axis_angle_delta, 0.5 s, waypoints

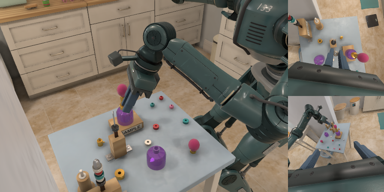R 347 -134 357, 54 64 -55, 71 -69 -12, 110. L 580 238 176, 43 0 -90, 0 -100 0, 16. Base. Camera 606 738 590, -12 -78 -61, -99 17 -3

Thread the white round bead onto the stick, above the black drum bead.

left position: 2.4 1.4 2.0; rotation: 0.48 -0.13 0.87 0.3; gripper: 1.0
base: 0.0 0.0 0.0
